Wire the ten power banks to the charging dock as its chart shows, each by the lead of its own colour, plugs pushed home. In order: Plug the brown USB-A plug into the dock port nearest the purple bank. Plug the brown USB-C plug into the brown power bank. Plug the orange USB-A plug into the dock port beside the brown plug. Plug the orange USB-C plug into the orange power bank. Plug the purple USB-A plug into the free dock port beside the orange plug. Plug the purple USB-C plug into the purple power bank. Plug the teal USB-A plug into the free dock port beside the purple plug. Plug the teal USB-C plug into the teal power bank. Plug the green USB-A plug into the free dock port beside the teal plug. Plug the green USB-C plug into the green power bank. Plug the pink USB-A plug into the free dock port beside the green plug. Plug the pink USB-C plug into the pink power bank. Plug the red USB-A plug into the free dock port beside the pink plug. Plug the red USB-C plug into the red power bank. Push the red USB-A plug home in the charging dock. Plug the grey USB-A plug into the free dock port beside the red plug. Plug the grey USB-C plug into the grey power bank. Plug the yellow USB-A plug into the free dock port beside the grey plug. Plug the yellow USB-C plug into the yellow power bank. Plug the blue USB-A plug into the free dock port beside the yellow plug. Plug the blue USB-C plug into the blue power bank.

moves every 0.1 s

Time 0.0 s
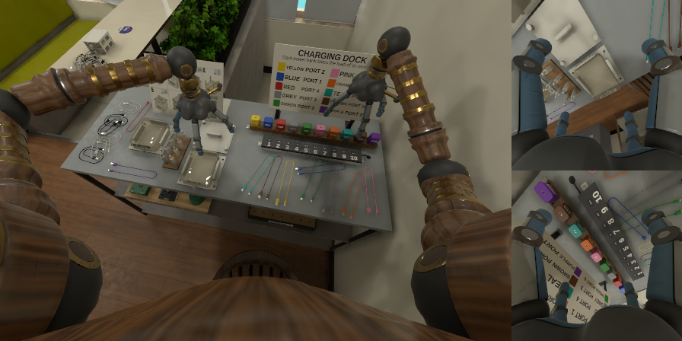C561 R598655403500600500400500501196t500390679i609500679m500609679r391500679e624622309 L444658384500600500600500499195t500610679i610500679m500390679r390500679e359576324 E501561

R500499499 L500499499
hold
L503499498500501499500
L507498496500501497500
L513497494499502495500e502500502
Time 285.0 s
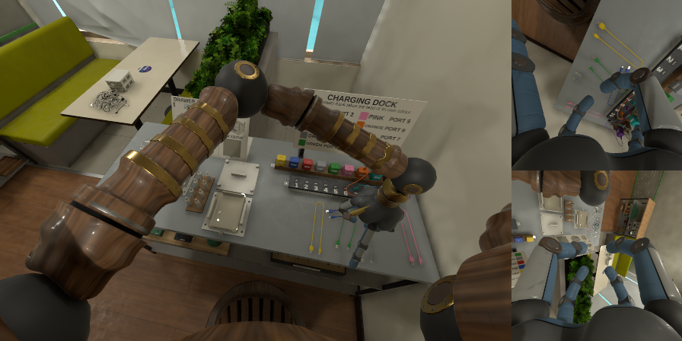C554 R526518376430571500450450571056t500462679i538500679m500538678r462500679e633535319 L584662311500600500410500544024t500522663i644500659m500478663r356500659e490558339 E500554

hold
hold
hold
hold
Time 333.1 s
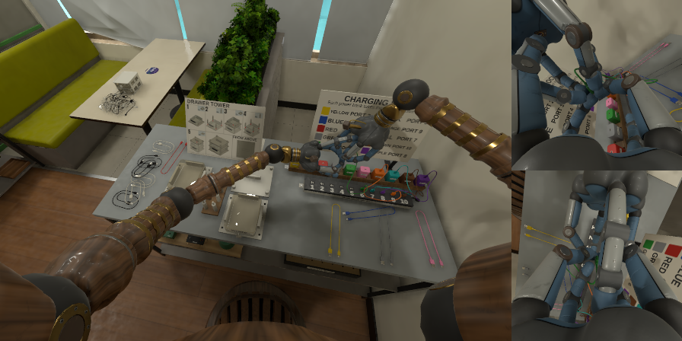C554 R584650377471596504560514579020t500480679i522500679m500520679r479500679e656592283 L585657376600500490490500400000t500507661i616500677m500491662r385500677e433644319 E500554

Rt500506500i494500500m500494500r506500500
Rt500506499i494500499m500493499r506500499
Rt500506499i494500499m500493499r507500499
Rt500505500i494500500m500493499r506500500
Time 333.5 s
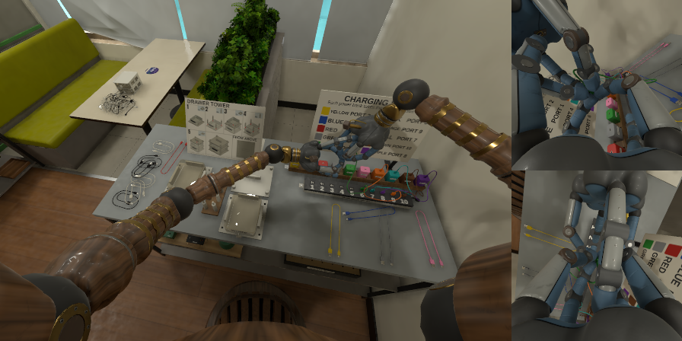C554 R584650377471596504560514579009t500487679i516500679m500515680r485500679e656592283 L585657376600500490490500400000t500507661i616500677m500492662r385500677e433644319 E500554

Rt500501499i498500499m500496498r503500498
Rt500503497i493500496m500492495r507500495
hold
Ri495500497m500495497r506500497
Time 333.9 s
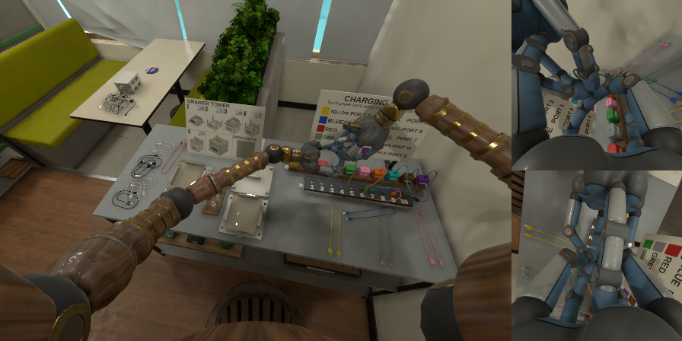C554 R584650377472596504560514579006t500487679i514500679m500513679r486500679e656592283 L585657376600500490490500400000t500507661i616500677m500492662r385500677e433644319 E500554

Rt500503499i496500498r505500498
Rt500504498i495500496m500494496r507500496 Lt500492493m500514489
Rt500506497i491500495m500490495r511500494 Lt500497498m500505497
Ri490500494m500490494 Lt500501500m500499500
Lt500501500
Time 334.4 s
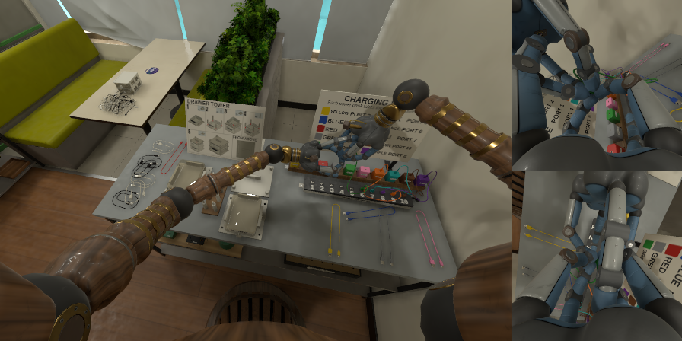C554 R584650377472596504560514579005t500488678i514500678m500512679r486500679e656592283 L585657376600500490490500400000t500508662i616500677m500490663r385500677e433644319 E500554

Rt500506497m500489494 Lt500502500m500499499
Rr511501494 Lt500502500m500498499
Lt500507500i507500497m500495499r493500497
Lt500514501i516500492m500488500r482500490
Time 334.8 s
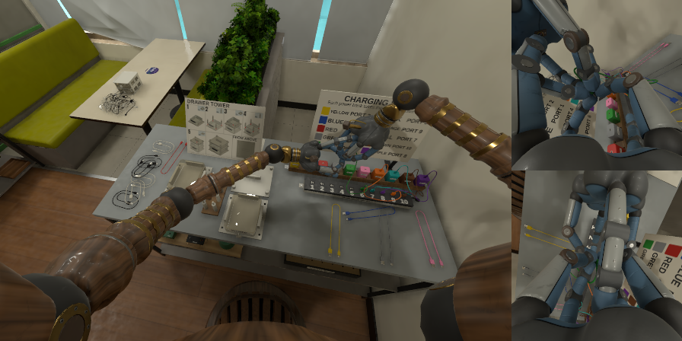C554 R584650377471596504560514579003t500489678i514501678m499511678r486499679e656592283 L585657376600500490490500400004t500511661i617500676m500488662r383500676e433644319 E500554

Lt500519501i517500491m500482501r482500490
Lt500518501i516500490r484500490
L498499499t500508501i516500489m500491501r488500492
Rt500506496i489499494m501489494r512501493 Lt500501500i517500487r490500493
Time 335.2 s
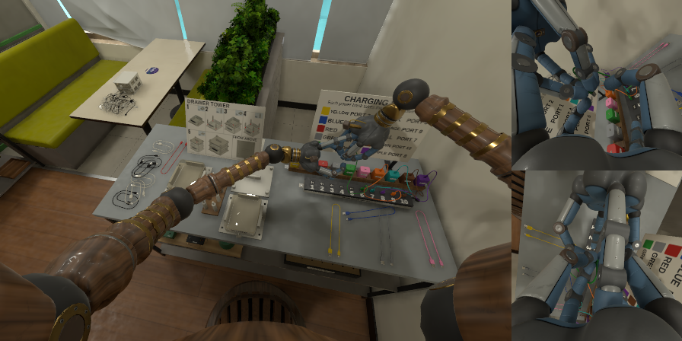C554 R584650377472596504560514579003t500489678i514501678m499511678r486499679e656592283 L585657376600501490490500400041t500532663i631500669m500471663r363500664e433644319 E500554

Rt500507495i488499493m501488492r514501492 L497499499t500498500i517500486r492500494
Rt500508495i486499492m501486492r515502491 L494502500i517500486r495500496
L489507500i519500483
Ri487499493 L482510501i517500485r499500499
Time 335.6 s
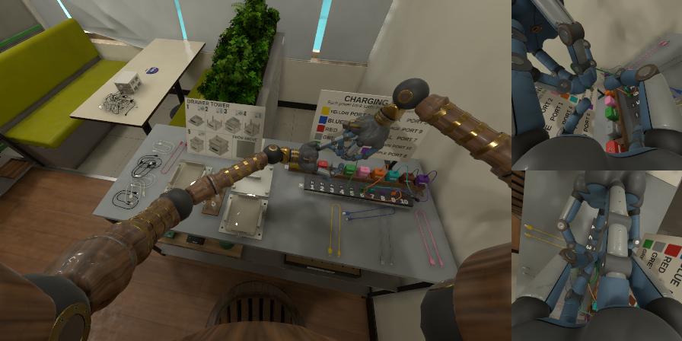C554 R584650377472596504560514579001t500490677i513501677m498510678r487498678e656591283 L583659377600501490490500400040t500530663i643500660m500470663r354500658e432645318 E500554

L474511501i513500487
R501499498t500505498i492498496m502491495r510502495 L466510501i502500498
R504499499 L464508501i494500506e481504493
R512500500500498499500 L477512499i492500508r498500498
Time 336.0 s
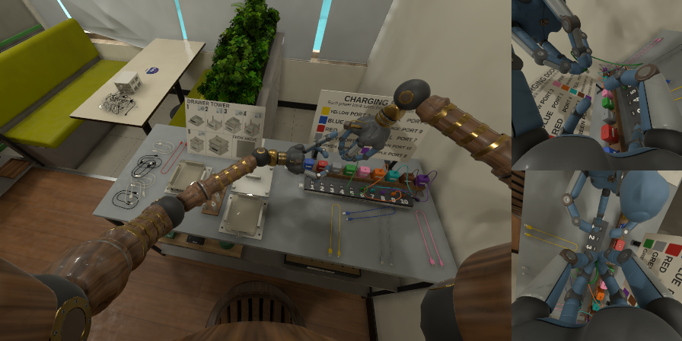C554 R585650377471596504560514579002t500489678i513502678m498511678r487498679e656592283 L570664378600500491491500400040t500530663i652500651m500470663r356500659e424649313 E500554

R521504503499494498500e500493504 L493516497i494500506
R533511511496489496500 L501512497
R541518519495484493500t500506497i490499495r512502494
R541523526496481490500t500507496i489499494m502488494r513502493
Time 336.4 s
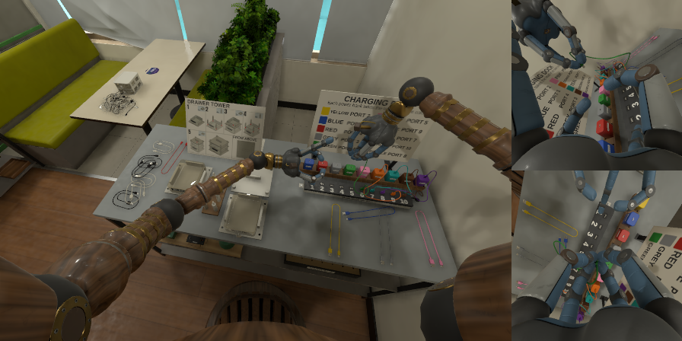C554 R597654380475597497550515585002t500489678i513501678m498511678r487498679e655589288 L569669378600500491491500400040t500530663i646500657m500470663r356500659e425650313 E500554

R538527530499482488500t500508495i487498492m502487492r515502491e484490536
R530531532503486487500t500509495i486498492m502486492e484496530
R522533530507491488500e486504522
R512534522507496490500t500508495r515503491e488511514
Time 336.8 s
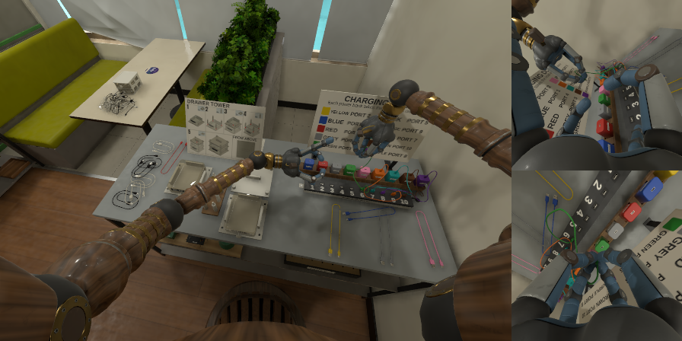C554 R614669395493600494529508595001t500490678i512502678m498510678r487497679e649587298 L569669377600500490490500400040t500530663i646500657m500470663r356500659e425650312 E500554

R505533513506499493500e490514510
R500531506e492515505
R499528501e493516503
R498520499502500499500t500507496i489498494m502488493r513503493e495511502
